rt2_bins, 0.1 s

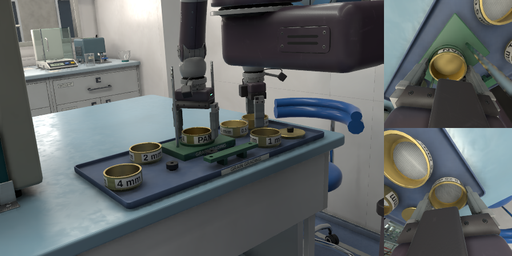R 502 -263 32, -1 0 -100, 86 -50 -1, 83. L 477 -7 51, 1 0 -100, -87 -50 -1, 94. Base. Camera -346 617 351, 77 -57 -27, -61 -79 -6

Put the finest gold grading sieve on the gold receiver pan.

0 128 128 135 128 128 128 60 128 128 134 128 128 128 0 128 128 128
